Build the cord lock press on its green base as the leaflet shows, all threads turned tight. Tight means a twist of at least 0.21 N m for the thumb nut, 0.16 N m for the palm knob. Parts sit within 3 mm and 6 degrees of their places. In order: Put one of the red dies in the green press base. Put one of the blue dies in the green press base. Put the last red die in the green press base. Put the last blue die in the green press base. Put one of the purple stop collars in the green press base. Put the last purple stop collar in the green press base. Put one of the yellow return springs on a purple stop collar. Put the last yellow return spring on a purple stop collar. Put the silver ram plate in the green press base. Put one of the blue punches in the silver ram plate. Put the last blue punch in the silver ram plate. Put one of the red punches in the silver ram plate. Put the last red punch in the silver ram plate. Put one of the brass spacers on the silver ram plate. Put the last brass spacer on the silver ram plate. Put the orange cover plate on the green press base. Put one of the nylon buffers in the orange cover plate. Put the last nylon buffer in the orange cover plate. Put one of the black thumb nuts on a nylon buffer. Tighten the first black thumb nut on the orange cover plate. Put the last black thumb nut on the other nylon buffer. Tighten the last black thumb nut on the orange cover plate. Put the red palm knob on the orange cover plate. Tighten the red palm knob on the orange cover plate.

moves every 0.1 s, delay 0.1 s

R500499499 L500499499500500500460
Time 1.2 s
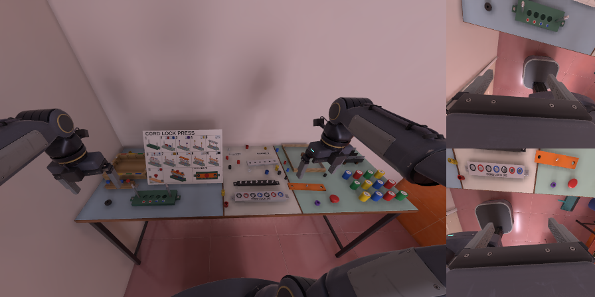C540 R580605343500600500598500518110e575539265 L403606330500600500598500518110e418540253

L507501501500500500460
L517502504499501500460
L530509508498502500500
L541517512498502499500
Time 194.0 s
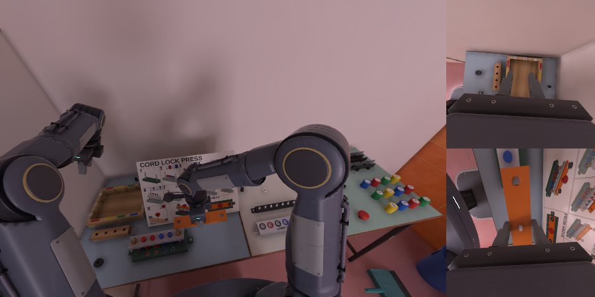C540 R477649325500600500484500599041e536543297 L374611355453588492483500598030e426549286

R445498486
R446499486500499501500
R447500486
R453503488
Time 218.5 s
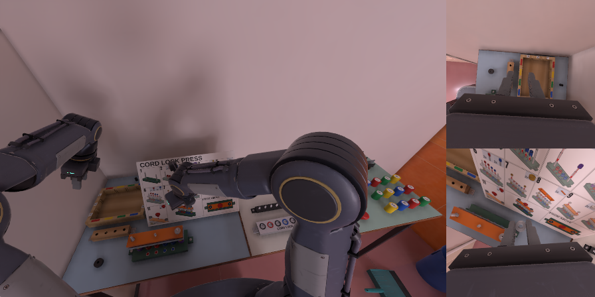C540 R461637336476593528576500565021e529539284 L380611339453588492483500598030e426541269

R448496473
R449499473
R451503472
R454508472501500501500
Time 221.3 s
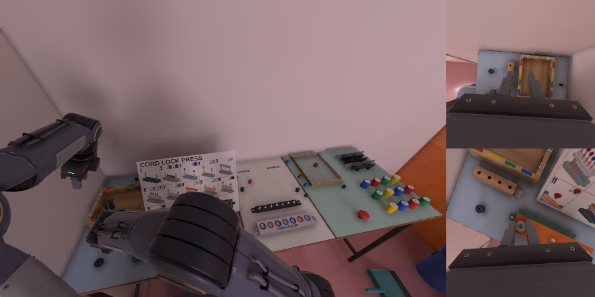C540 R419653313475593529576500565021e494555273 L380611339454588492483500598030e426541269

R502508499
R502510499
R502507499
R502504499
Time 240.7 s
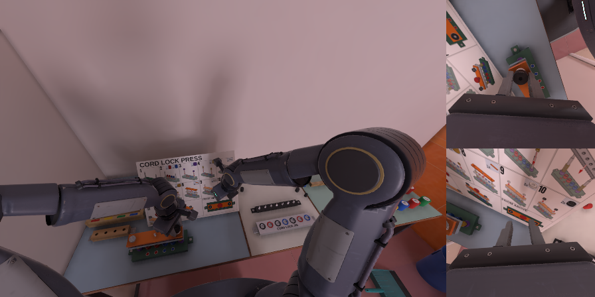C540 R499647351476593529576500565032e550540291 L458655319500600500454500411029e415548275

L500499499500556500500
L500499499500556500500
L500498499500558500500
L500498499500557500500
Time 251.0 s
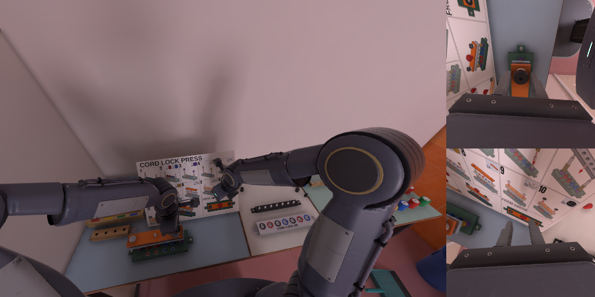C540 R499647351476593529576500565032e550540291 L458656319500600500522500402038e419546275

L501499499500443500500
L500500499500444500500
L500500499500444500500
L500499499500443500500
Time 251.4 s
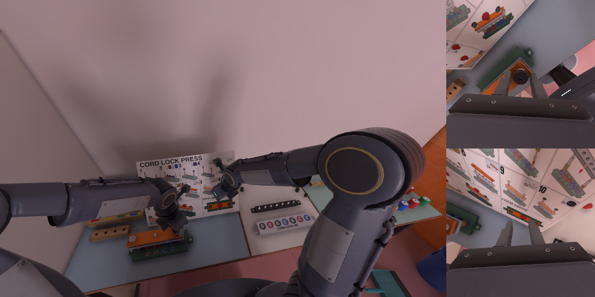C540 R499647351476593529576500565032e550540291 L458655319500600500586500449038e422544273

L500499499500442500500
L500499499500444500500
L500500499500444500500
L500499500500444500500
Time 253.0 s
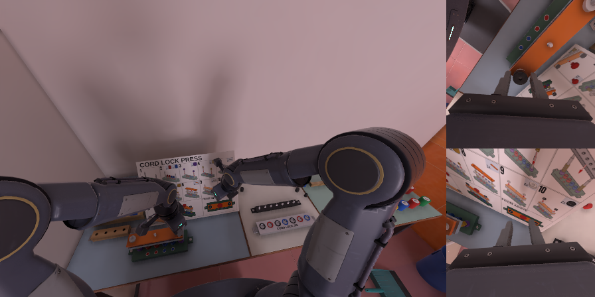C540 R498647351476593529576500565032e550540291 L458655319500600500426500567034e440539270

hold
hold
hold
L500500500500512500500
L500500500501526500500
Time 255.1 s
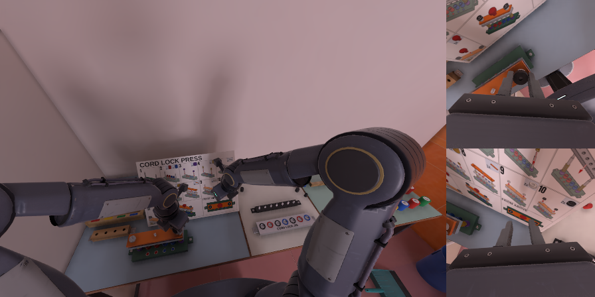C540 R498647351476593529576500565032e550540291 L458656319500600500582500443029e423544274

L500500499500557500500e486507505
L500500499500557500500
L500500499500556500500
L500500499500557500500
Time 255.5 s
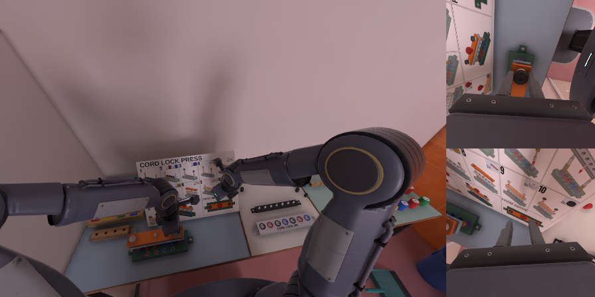C540 R499647351476593529576500565032e550540291 L458656319500600500516500401029e418546275

L500500499500556500500
L500500499500556500500
L500499499500557500500
L500499500500557500500
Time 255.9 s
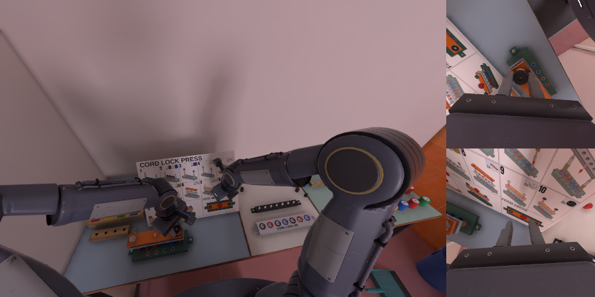C540 R499647351476593529576500565032e550540291 L458656319500600500441500419029e414549276

L500499500500557500500
L500499500500556500500
L500499500500556500500
L500499500500556500500
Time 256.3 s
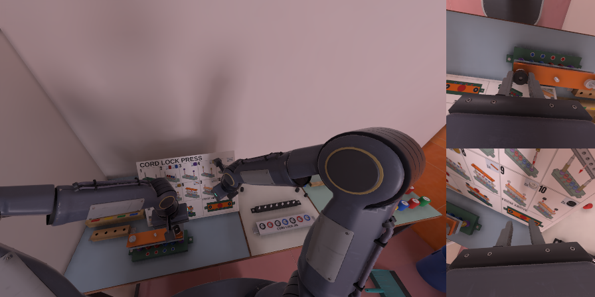C540 R499647351476593529576500565032e550540291 L458656319500600500401500486029e409552278

L500499500500547500500
L500499500500536500510
L500499500500519500509
L500499500500507500500
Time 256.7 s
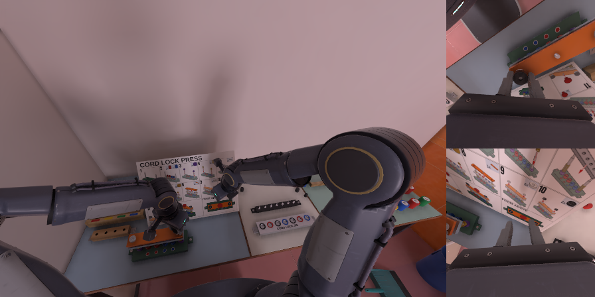C540 R499647351476593529576500565032e550540291 L458656319500600500411500546029e405556280

hold
hold
hold
L501500499500498500500
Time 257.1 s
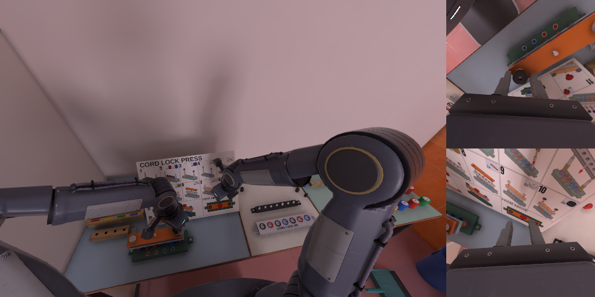C540 R499647351476593529576500565032e550540291 L458656319500600500412500548038e404556280

L501500499500489500500
L501499499500477500500
L500499499500464501500
L500499499500455501500
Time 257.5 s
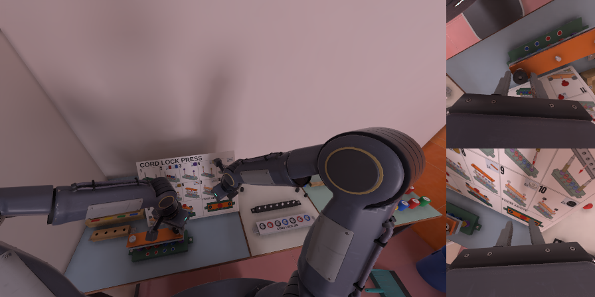C540 R499647351476593529576500565032e550540291 L458656319500600500404500528038e406555280

L500499499501451500500e508493496
L501499499501449500500
L500500498500450500500
L500500499500449500500
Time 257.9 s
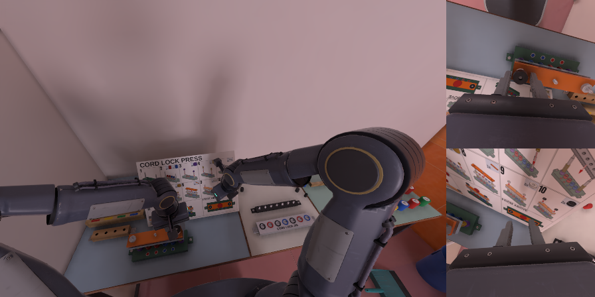C540 R499647351476593529576500565032e550540291 L458656319500600500409500459038e409552278

L500499499500449500500
L501499499500449500500
L501499499500451500500
L500500499500450500500
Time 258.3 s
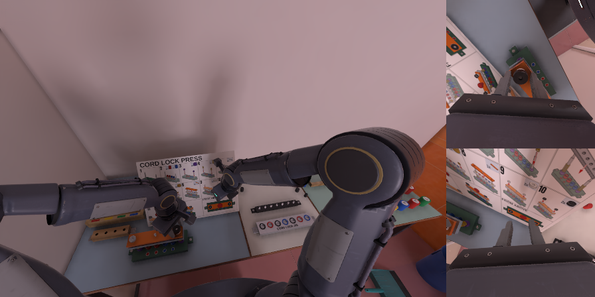C540 R499647351476593529576500565032e550540291 L458656319500600500458500409038e414549276

L500500500500449500500
L500499499500450500500
L500499499500458500500
L501499499500468500500
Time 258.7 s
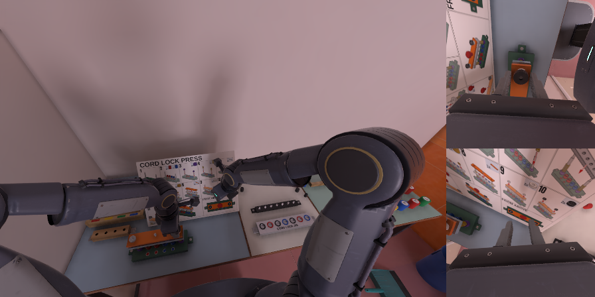C540 R499647351476593529576500565032e550540291 L458656319500600500526500404038e418546275

L501499499500483500500
L500499499500494500500
hold
L500500499500500500462
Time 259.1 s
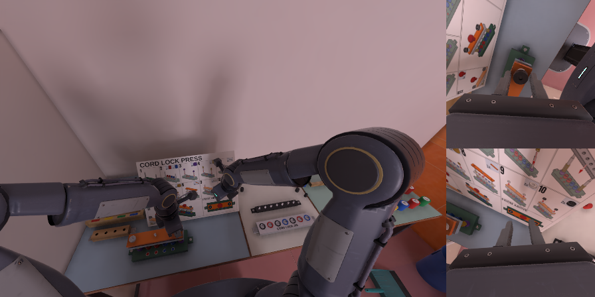C540 R499647351476593529576500565032e550540291 L458656319500600500547500412038e420545275

hold
hold
L500500499
hold
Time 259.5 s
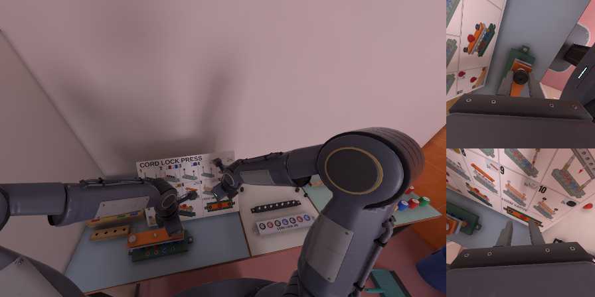C540 R499647351476593529576500565032e550540291 L458656319500600500547500412029e419546275

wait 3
L500500500500509500500
L500500500500519500500
L500500499500529500500
L500500499500534500500
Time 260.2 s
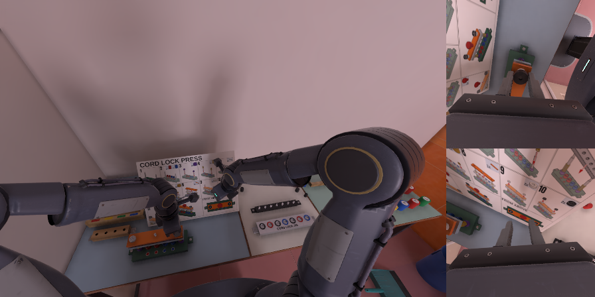C540 R499647351476593529576500565032e550540291 L458656319500600500531500405029e419546275

L500500499500532500500
L500500499500526500500
L500500499500521500500
L500500499500518500500
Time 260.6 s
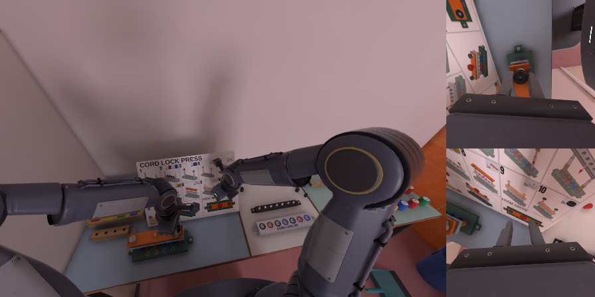C540 R499647351476593529576500565032e550540291 L458656319500600500489500401029e417547276

L500500499500517500500
L500500499500516500500
L500500499500516500500
L500500499500516500500
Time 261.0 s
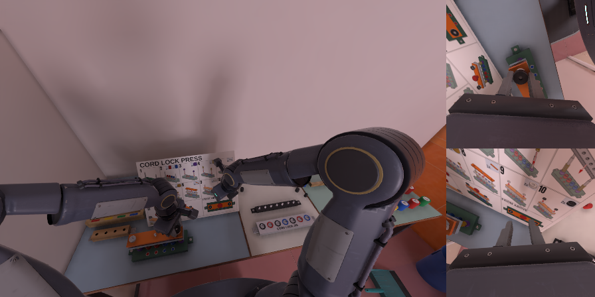C540 R499647351476593529576500565032e550540291 L458656319500600500466500406029e415548276

L500500499500517500500
L500500499500517500500
L500500499500513500500
L500499499500495500500
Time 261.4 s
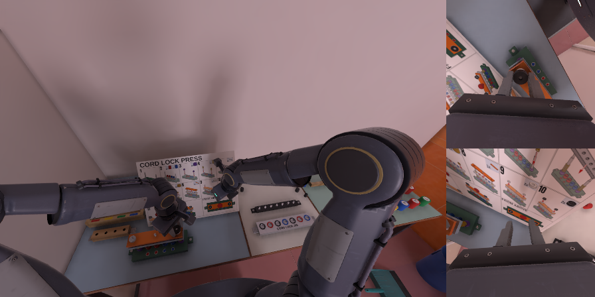C540 R499647351476593529576500565032e550540291 L458656319500600500446500416029e414549277

hold
hold
hold
hold
L500499499500505500500
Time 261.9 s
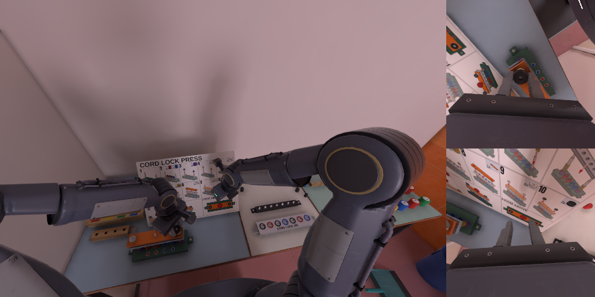C540 R499647351476593529576500565032e550540291 L458656319500600500451500413029e414549276

L500499499500511500500
L500499499500514500500
L500499499500514500500
L500499499500509500500
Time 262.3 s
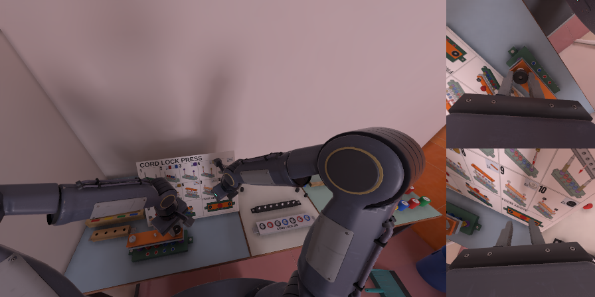C540 R499647351476593529576500565032e550540291 L458656319500600500440500420029e414549277

hold
hold
L501500499501505500500
L501500499501508500500
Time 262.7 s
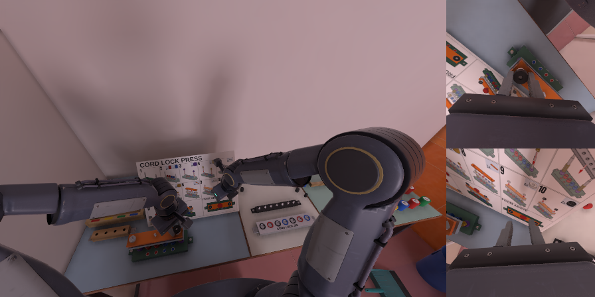C540 R499647351476593529576500565032e550540291 L458656319500600500435500424028e413549277

L501500499500510500500
L501500499500510500500
L500500499500507500500
hold
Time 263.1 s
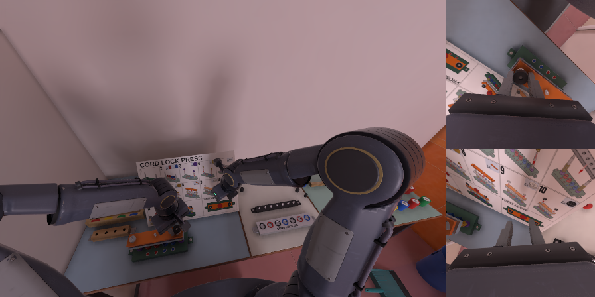C540 R499647351476593529576500565032e550540291 L458656319500600500427500432028e413550277

hold
L500500499500501500512
hold
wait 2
L501499499500501500500
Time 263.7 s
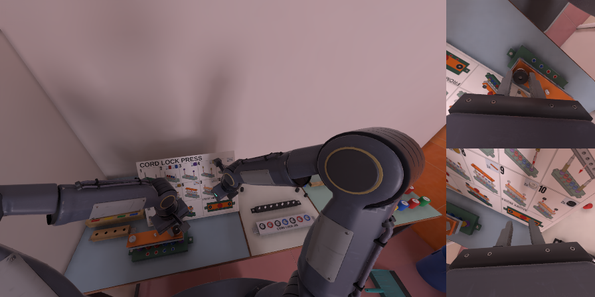C540 R499647351476593529576500565032e550540291 L458656319500600500426500433039e412550277

hold
hold
hold
R500489499 L500488502
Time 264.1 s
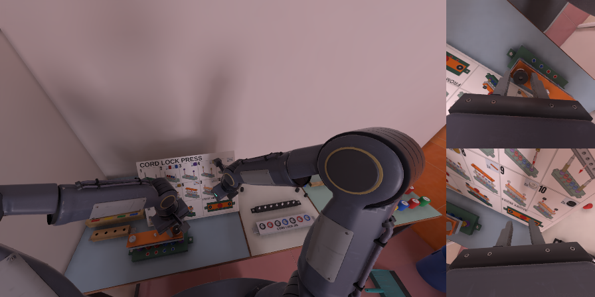C540 R499647351476593529576500565032e550540291 L458656319500600500425500434040e412550277

R500479499 L499475506
R500471499 L497463516500497500500
R501472499 L496459526500494500500
R500482500 L496461531500493500500
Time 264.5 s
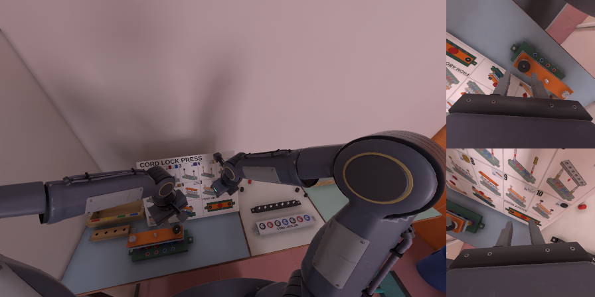C540 R499639351476592529576500565032e554539287 L457645324500600500427500432040e412548273

L496469528500493500500
L497483521500494500500
L498495514500495500500
L499500507
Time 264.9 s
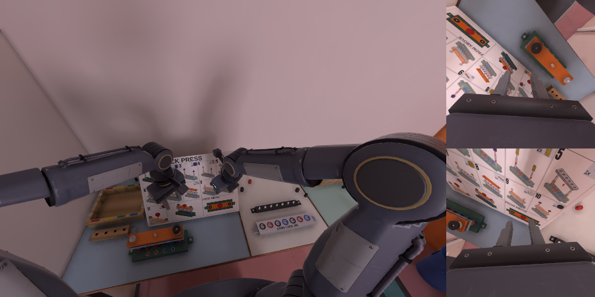C540 R498636351476593529576500565032e555538285 L456635335500600500434500425040e413548274

hold
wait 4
R500500499
hold
hold
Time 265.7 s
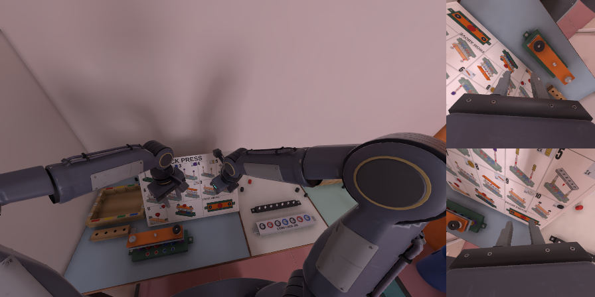C540 R498636351476593529576500565032e555538285 L456635336500600500435500424040e413549276

hold
B501496500
B505485500
B511470500
L504499501500500501500 B516457500
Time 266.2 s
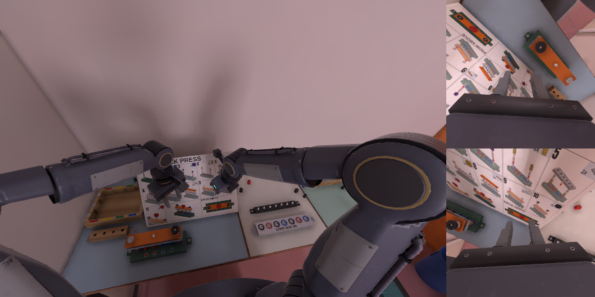C539 R499636351476593529576499565032e555538285 L456635336501600500435500424040e413549276

B518449500
B517450500
B515456500
R498499497 B511469500
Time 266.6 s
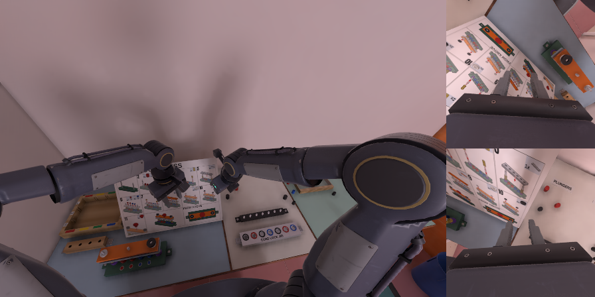C540 R498636351475593529576500565032e553538284 L455635336500600500435500424040e411549275

B505486500
hold
hold
hold
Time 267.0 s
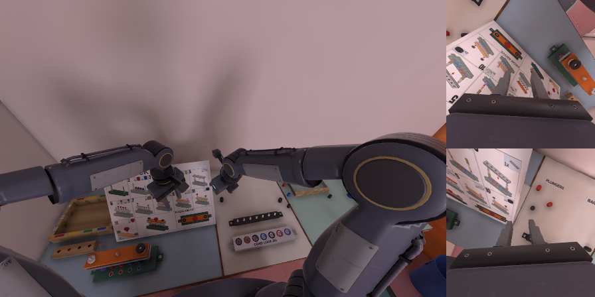C540 R498636351476593529576500565032e555538285 L455635336500600500435500424040e413549276

hold
hold
hold
hold
R500498499 L500498499
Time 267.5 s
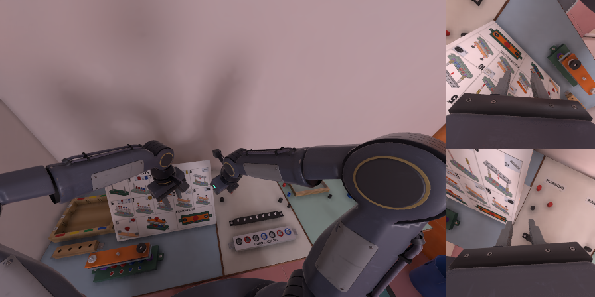C540 R498636351476593529576500565032e555538285 L456635336500600500435500424040e413549276

R500492499e500493501 L500492499e500493501
R500483499e500484501 L501483499e500484501
R501475499e500477500 L501475499e500477500
R501471499e501476498 L500471499e500476499
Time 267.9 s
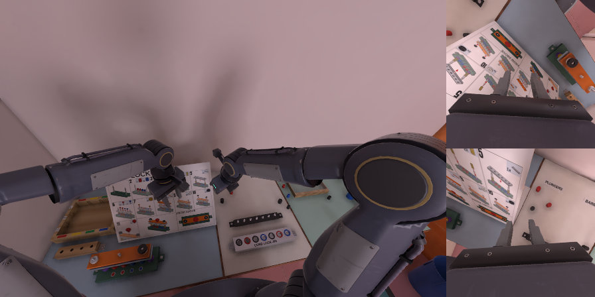C540 R498636351476593529576500565032e556539285 L456634336500600500435500424040e413550276

R500473499e501478499 L500473499e500477499
R500477499e500478501 L500477499e500478501
R500479499e499478501 L501479499e500478502
R500481499e497478502 L500482499e500479503
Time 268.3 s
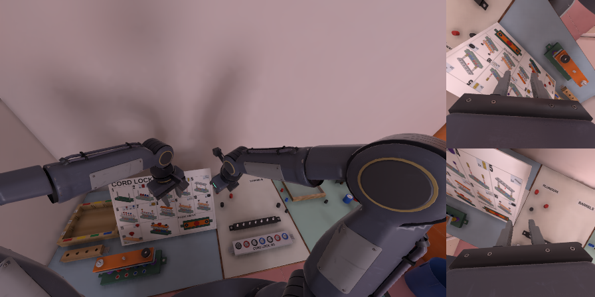C540 R498635351476593529576500565032e556539284 L456633336500600500435500424040e414550275

R500489499e497484503 L500489499e500485503
L500496499
hold
hold
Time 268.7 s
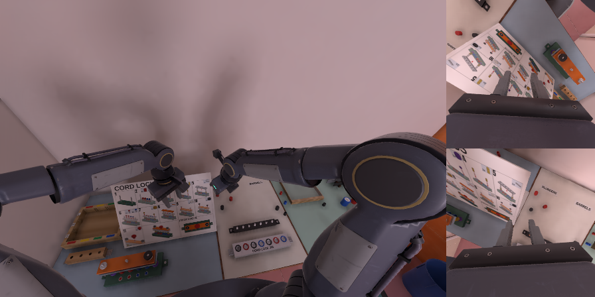C540 R498637351476593529576500565032e555538285 L456635336500600500435500424040e413549276

hold
R500497499500500500504 L499497498
R497490500500499501500 L493492494500498500500
R492482501499497502500 L484485489500496500500
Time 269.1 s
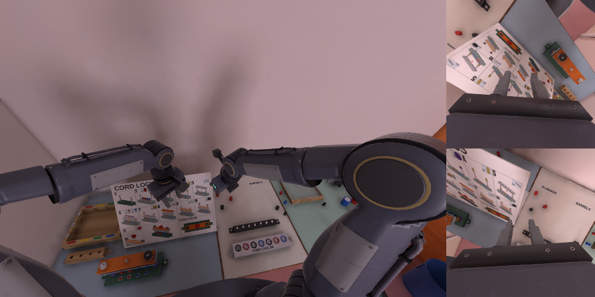C540 R498636351476593529576500565032e555538285 L455634336500600500435500424040e413549276

R480477503498493505500 L471483481500491500500
R469479506497489507500 L462487475500488500500
R461485509496486509500 L461493475500486500500
R457490510495484510500 L465499478500487500500
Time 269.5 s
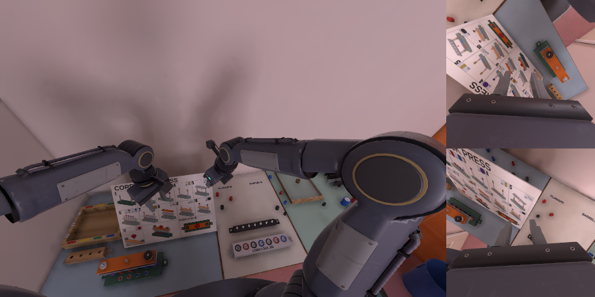C540 R489628353466591523568507573036e556539287 L443629328500600500445500416040e412545263

R456495510495483511500 L476504484500490500500
R457498509495483510500 L487507490500495500500
R457499509494483510500 L495506495
R457500509493483510500 L498503498499499501500
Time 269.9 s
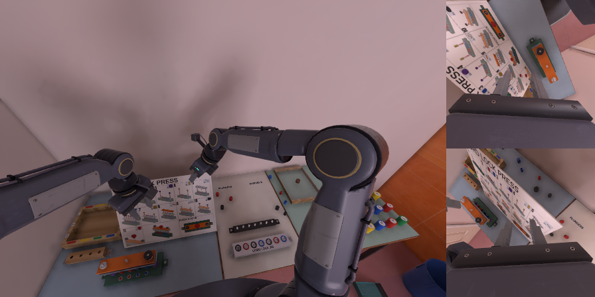C540 R471626358450586505547522586036e551544300 L434631323500600500456500410040e413542253

R458501509493483510500
R459502508494483509500 L501499499500500500500
R459503508494483508500
R459504508493483508500
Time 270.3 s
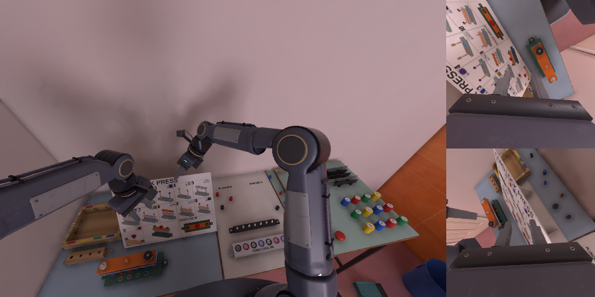C540 R453627362441579484521535591036e543555317 L434631322500600500456500410040e413542253

R460505509492483508500
R463505508493484507500
R468506506494486506500
R475507505495489505500
